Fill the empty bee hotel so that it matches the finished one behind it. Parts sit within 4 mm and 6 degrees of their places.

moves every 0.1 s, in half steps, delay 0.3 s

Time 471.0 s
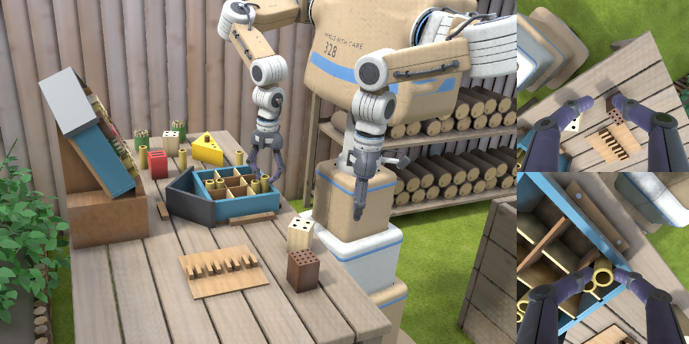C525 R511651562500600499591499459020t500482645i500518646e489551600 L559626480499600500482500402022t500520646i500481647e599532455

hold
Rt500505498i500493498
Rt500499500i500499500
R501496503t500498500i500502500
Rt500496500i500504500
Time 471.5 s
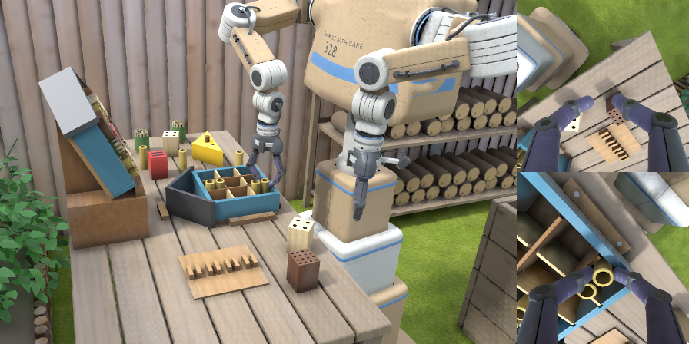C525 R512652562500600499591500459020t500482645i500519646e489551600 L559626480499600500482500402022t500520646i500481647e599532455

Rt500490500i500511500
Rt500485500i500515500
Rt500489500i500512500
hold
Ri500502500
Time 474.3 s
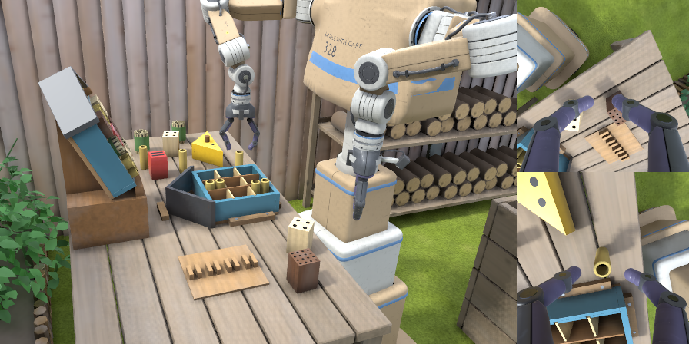C525 R492649616500600500600500509053t500465646i500535646e471547654 L559626480499600500482500402022t500520646i500481647e599532455

R501536498501500503500e504544495
R500530500t500511500i500488500
Rt500511500i500488500
Rt500501500i500498500
Rt500505499i500492498
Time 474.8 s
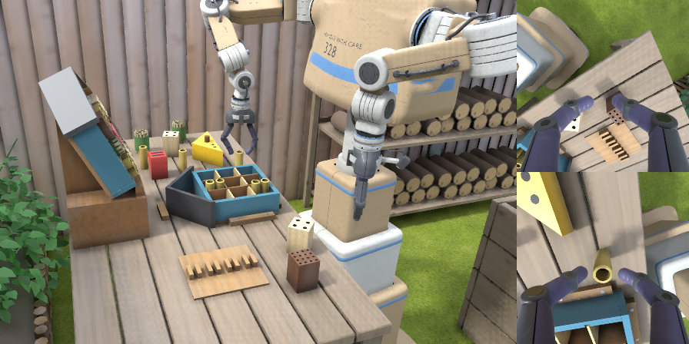C525 R492654616499600501600501509032t500476646i500524646e471553654 L559626480499600500482500402022t500520646i500481647e599532455

Rt500508497i500487495
R502492501t500512496i500484494
R503466497
R505438493500498500500
R509418480500496500500
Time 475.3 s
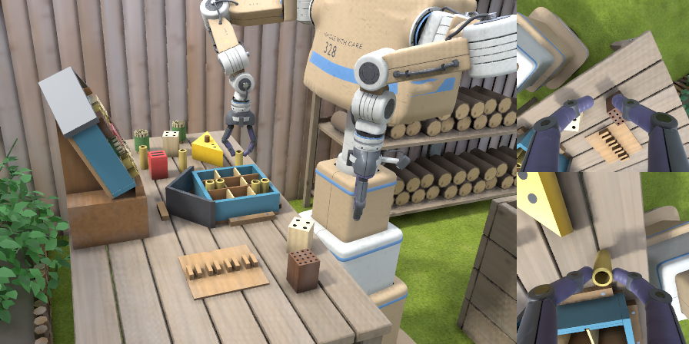C525 R492654616499600501600501509021t500481645i500518646e471553654 L559626480499600500482500402022t500520646i500481647e599532455

R517410464500496500500
R525418441500492500500e502436429
R529440425501490498500e509444410
R533462412501490498500e514462401
R535478406500488500500
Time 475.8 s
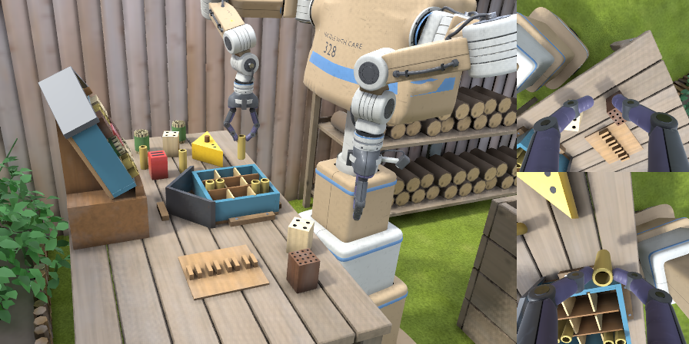C525 R495635608499600500599501513020t500481645i500518646e470539647 L559626480499600500482500402022t500520646i500481647e599532455

R539488401500488500500
R538496403500488500500
R538498405498488499500
R538498403498488499500
R538498405498488499500
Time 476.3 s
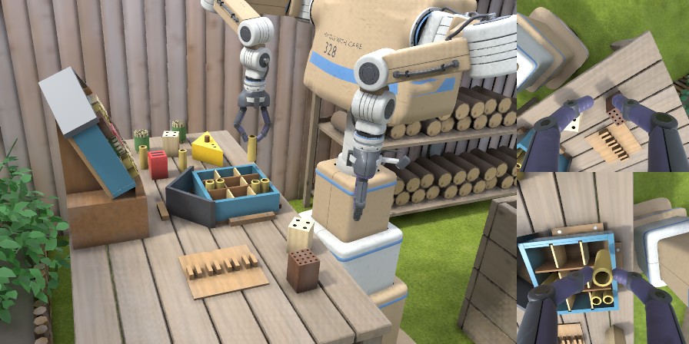C525 R503630583499600501597501523020t500481645i500518646e476534620 L559626480499600500482500402022t500520646i500481647e599532455

R537498407497488501500
R530498421497490501500
R524498438498492499500
R514498467
hold
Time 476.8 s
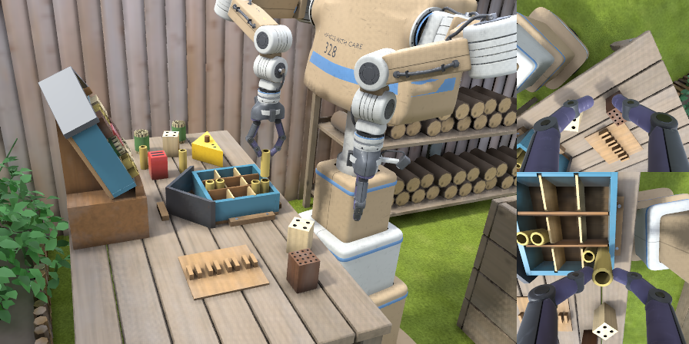C525 R513630559499600501594500533020t500481645i500518646e489536600 L559626480499600500482500402022t500520646i500481647e599532455

R499498504499500502500
hold
R501496503
R501498503
R501510504497500501500
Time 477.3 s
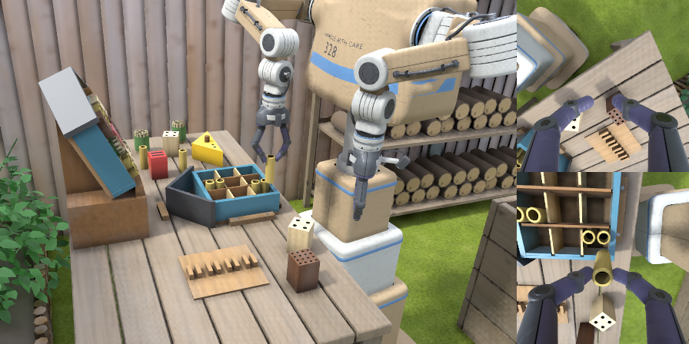C525 R514630554499600501594500535020t500481645i500518646e492537596 L559626480499600500482500402022t500520646i500481647e599532455

R499524508
R499528510497500501500e500516500
R499526508e501512498
R500522506
R501522504
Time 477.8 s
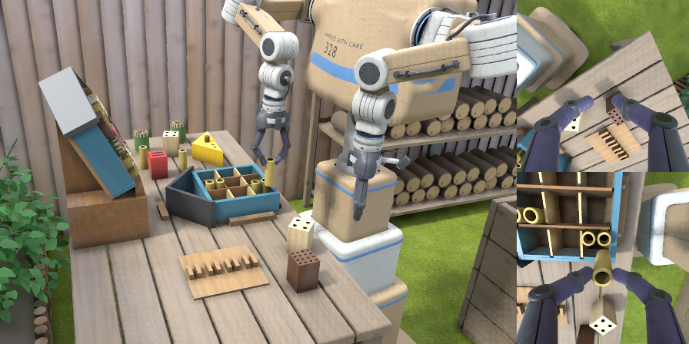C525 R514635555499600499594502535020t500481645i500518646e492539596 L559626480499600500482500402022t500520646i500481647e599532455

R501532504
R503542503
R502546501
R501546503
R501538503
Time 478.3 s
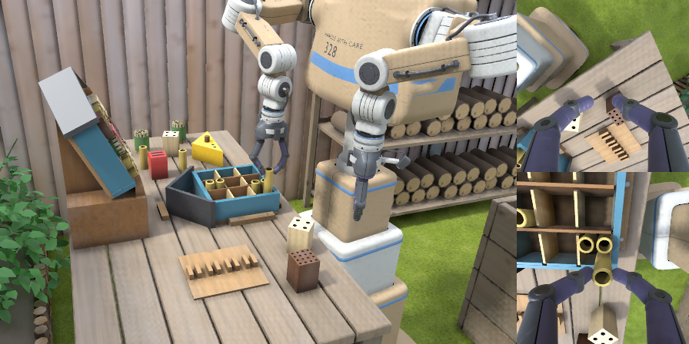C525 R514643555499600499594502535020t500481645i500518646e493544596 L559626480499600500482500402022t500520646i500481647e599532455

R501528503
R501514503
hold
R501498503
hold
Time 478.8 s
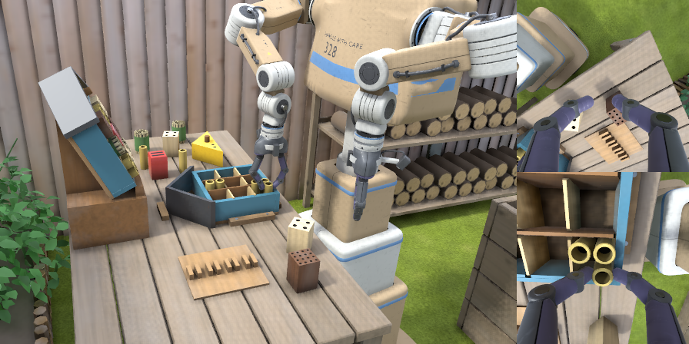C525 R514652555498600499594502535020t500481645i500518646e494551595 L559626480499600500482500402022t500520646i500481647e599532455

hold
hold
R501498504
hold
R501498504
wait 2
R501496504t500505499i500493498
Rt500499500i500499500
Rt500498500i500502500
R501494503t500496500i500504500
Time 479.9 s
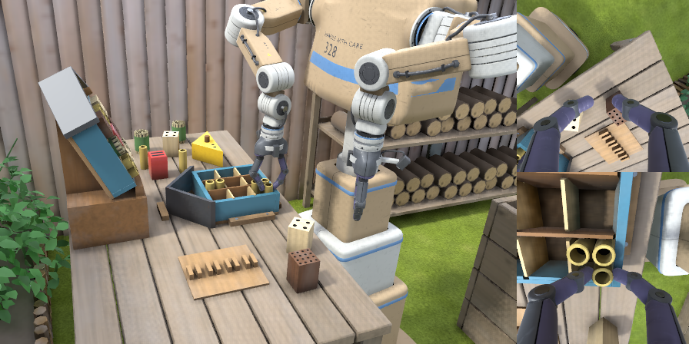C525 R514652555498600499594502535021t500481645i500518646e494551595 L559626480499600500482500402022t500520646i500481647e599532455

R501474503t500492500i500509500
R501454503501500498500t500492500i500509500
R499444502t500495500
R499448504503500499500
R501466504
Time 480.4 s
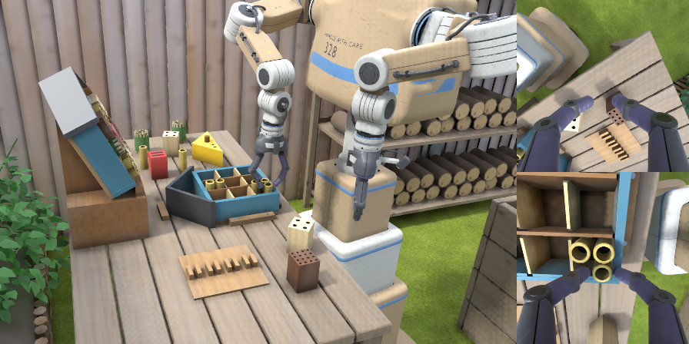C525 R514648555499600499594502535037t500472646i500526646e493548595 L559626480499600500482500402022t500520646i500481647e599532455

R501486503
hold
hold
B500499500
B501491499
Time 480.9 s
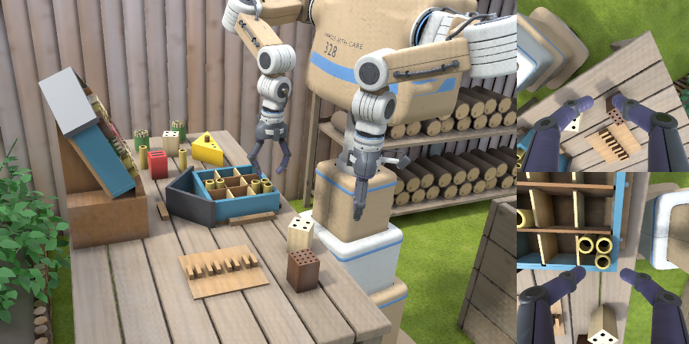C525 R514641555499600500594501535042t500471646i500529646e492543596 L559626480499600500482500402022t500520646i500481647e599532455

B503477498
B505462497
B506451496
B506445496
B506444495
